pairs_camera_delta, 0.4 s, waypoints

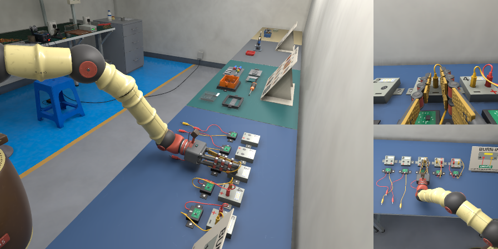R 170 150 931, 91 32 -25, -37 43 -82, 20. Base. Camera 639, 5 -86 -50

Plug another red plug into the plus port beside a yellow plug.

position x=-54 y=-59 z=-8 rotation rx=+10.5 ry=-8.6 rz=+21.3 | base forward=+0 left=+0 turn_left=+0.0
